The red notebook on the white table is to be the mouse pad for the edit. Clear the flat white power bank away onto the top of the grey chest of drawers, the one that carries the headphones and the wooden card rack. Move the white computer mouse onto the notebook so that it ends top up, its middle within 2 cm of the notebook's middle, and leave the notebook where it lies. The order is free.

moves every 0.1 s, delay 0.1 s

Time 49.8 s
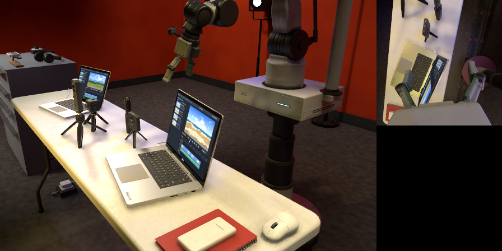C520 R490566549470594518555501583126e587432593

hold
B500502504
B500506515
B500511530
B500517545
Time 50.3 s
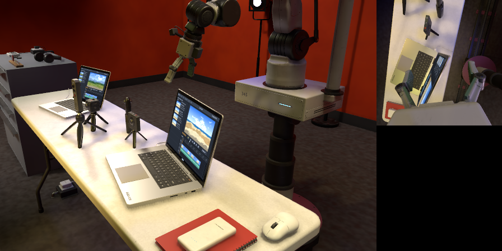C520 R493566544470594517553501585126e588432592

B501521556
B502525565
B503527570
B505527572
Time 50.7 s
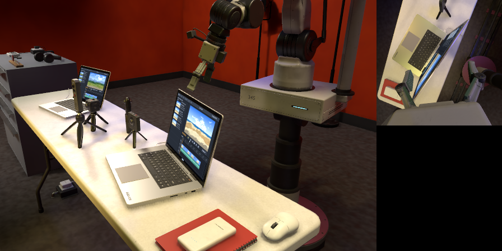C520 R513566516467594512537501593126e596432581

B507526570
B507524566
B507520558
B507516547
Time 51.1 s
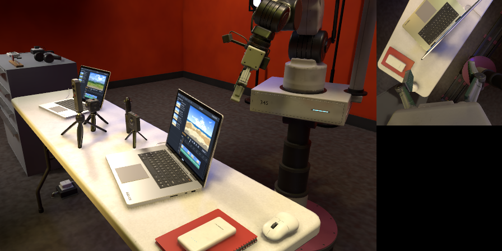C520 R541566486465594505517501599126e609432567

B505511533
B503506518
hold
hold
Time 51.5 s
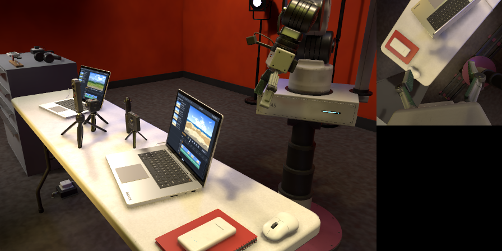C520 R553566475465594502508501600126e616432560

hold
hold
hold
R500500484499496501496
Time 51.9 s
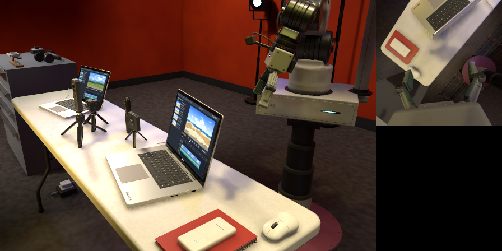C520 R552566476465594502508501600126e616432561

R500500466499491502492
R499503447498486503500
R498505438497482504495
R495510434497480505500
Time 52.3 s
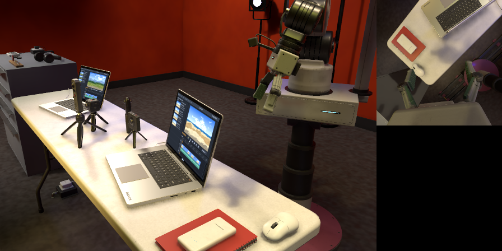C520 R552566464463593497498503600116e615433556

R492514433496479506496
R487521435496478507500
R484526438496478508496
R480532443496479509500
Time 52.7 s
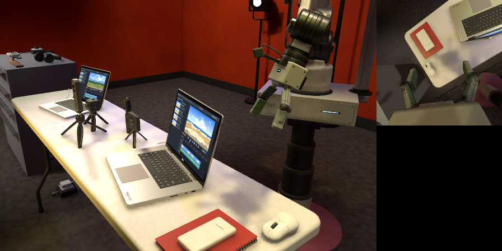C520 R550571442459590484474505596108e611439542

R476538447496480510500
R473543453496481511500
R470547458496483511500
R468550464497485510500
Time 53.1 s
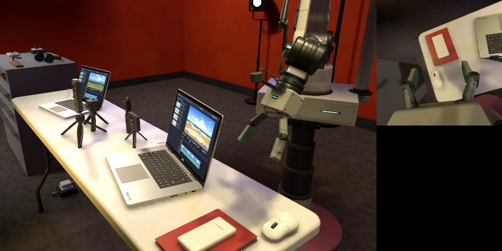C520 R542584425454584471452504588106e604448526

R467552469497487509500
R466553472498491508500
R467551475499494506500
R472544479
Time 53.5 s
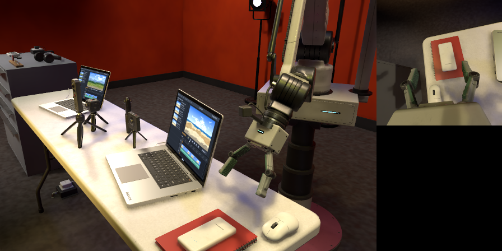C520 R531601414451578462440501580106e595462511

R478534484500499502500
R486521491
R493511495
hold
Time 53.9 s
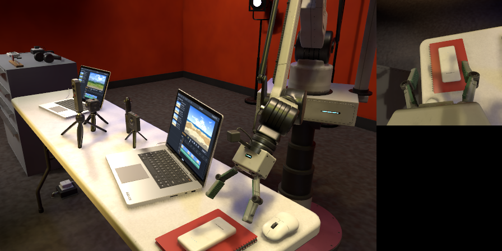C520 R524612409449577461439500579106e589474503

hold
hold
R491507504
R483515508500500500493
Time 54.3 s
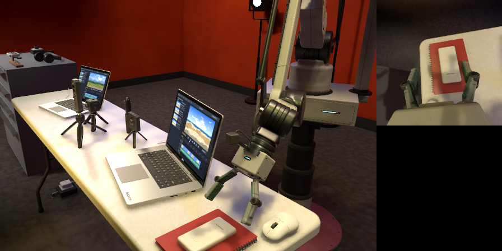C520 R523612408449577461439500579106e588475502

R475527510
R475534508500501499493
R480535504
R486533500
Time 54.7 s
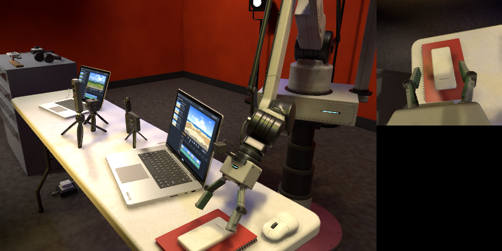C520 R516621411449577461439500579096e583481501

R492526498
R495520497
hold
R499506499500500500497
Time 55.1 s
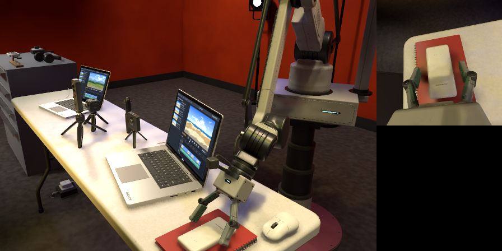C520 R513630411449577461439500580096e579489497

hold
hold
hold
hold
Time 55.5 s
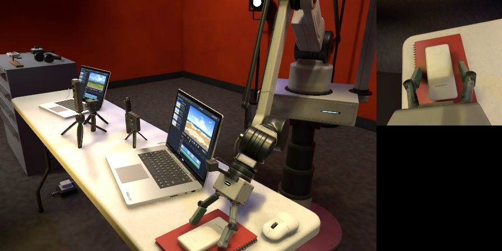C520 R513631410449577461439500580093e579490497

hold
R500500500500500500464
hold
hold
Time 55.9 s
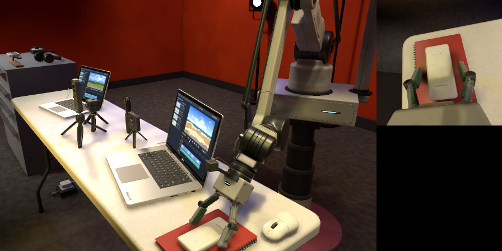C520 R513631410449577461439500580088e579490497

hold
hold
hold
R500492500
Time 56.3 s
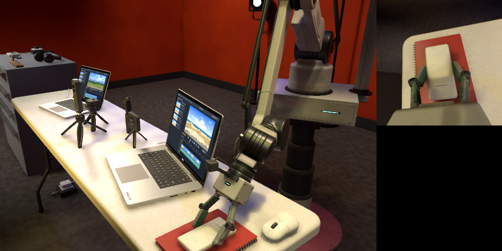C520 R513631410449577461440500580067e579490497

R500479500
R500462501
R501446501
R501436501
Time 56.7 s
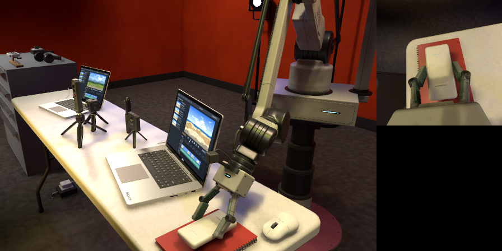C520 R513623411450577462440500580067e580486499

R502431502
R502429503
R502429504
R503429505
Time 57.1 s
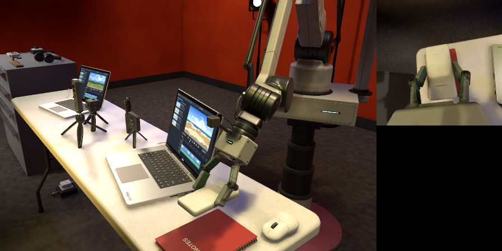C520 R513600411450578462440500580067e585470508

R504430506
R504430507
R505430507
R504436507
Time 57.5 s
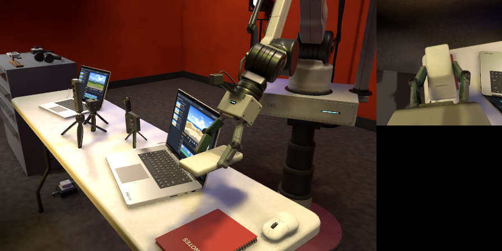C520 R515577413450578462440500580067e592456520

R504447507
R503463505
R502479503
hold
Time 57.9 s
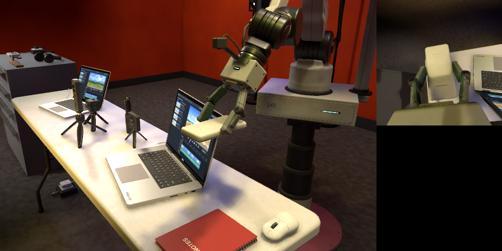C520 R516560415450577462439500580067e597447530

hold
hold
hold
R500500500 B499499499
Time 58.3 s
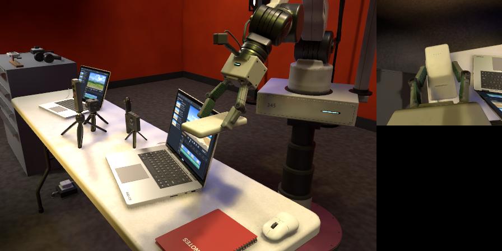C520 R516559415449577461439500580067e598447532

B498497498
B497494496
B495491493
B493487490
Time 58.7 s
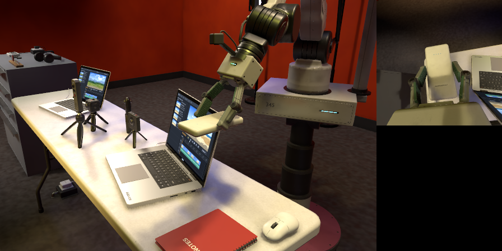C520 R513559418449577462440500580067e597447533

B492484488
B490481486
B489478484
B488475482
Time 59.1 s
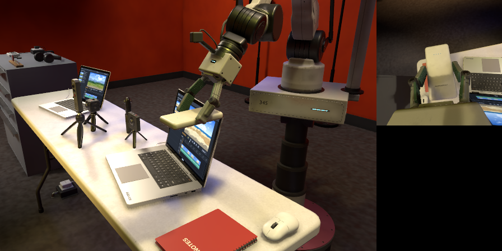C520 R501559429448577464443500582067e590447540

B486471479
B485467477
B484464475
B483461473
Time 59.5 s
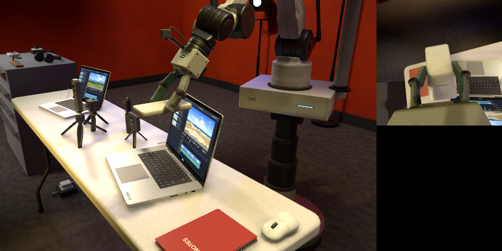C520 R481559449445577467449500586067e578447553

B483458472
B483454470
B483450468
B483447466
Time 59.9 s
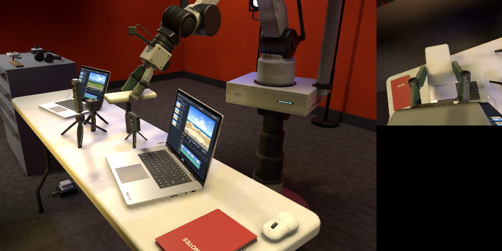C520 R455559478443577472457500590067e562447572

B483444465
B484441464
B486438463
B487435462
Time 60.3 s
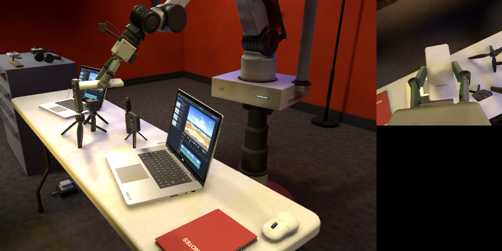C520 R424559515440577479467500594067e541447597

B488433461
B490431460
B491429459
B493427458
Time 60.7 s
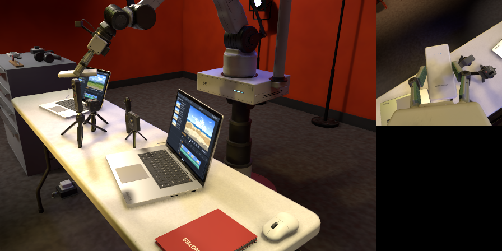C520 R391559560438577486478500598067e517447627

B497426458
B499425458
B500425458
B503425457
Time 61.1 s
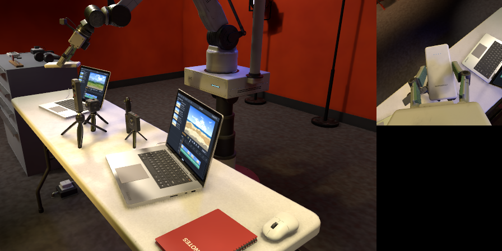C520 R358560609437577494491500600067e493447660

B506425457
B508426458
B510427459
B513429459
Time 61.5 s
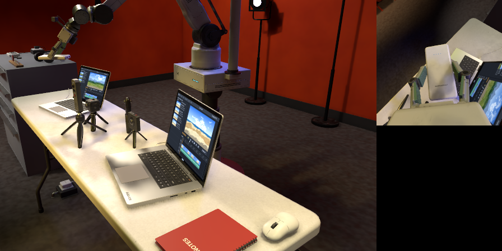C520 R329559661437577502504500600067e469447694

B515431460
B516433460
B517435461
B519438463
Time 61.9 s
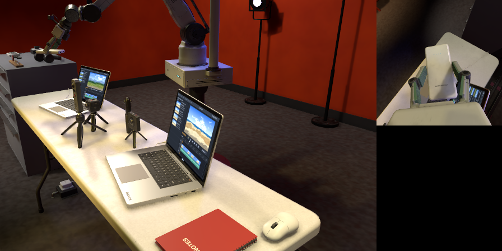C520 R304559710437577510516500599067e447447727

B520441464
B520444465
B521448466
B522451468
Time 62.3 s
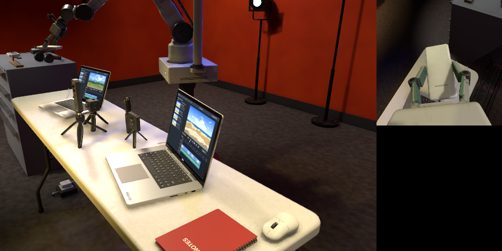C520 R285559755439577517527500596067e429447756

B521454469
B521458471
B521462473
B519465475
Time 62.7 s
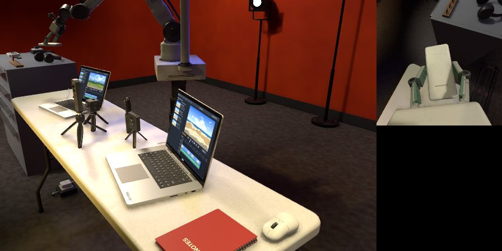C520 R271559791441577522536501593067e414447780

B518468477
B517471479
B516475481
B514478483
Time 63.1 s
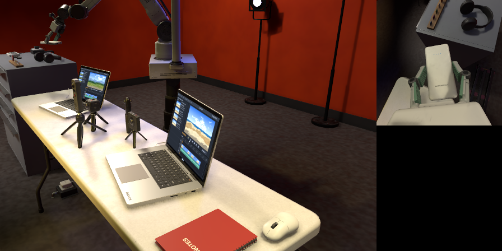C520 R262560818442577526542500591067e404447798

B512481486
B511485488
B509488490
B506491493
